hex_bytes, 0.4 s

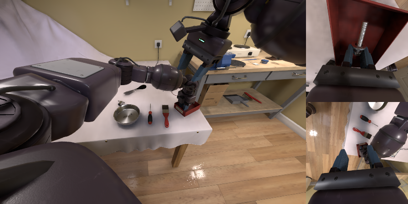R 116 133 304, -25 96 12, -55 -24 80, 52. L 196 445 473, 1 100 0, 52 -1 -85, 22. Camera 473, 0 65 76, 100 0 0

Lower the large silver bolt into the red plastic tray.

80080080080080080071C805801824800800800FFF
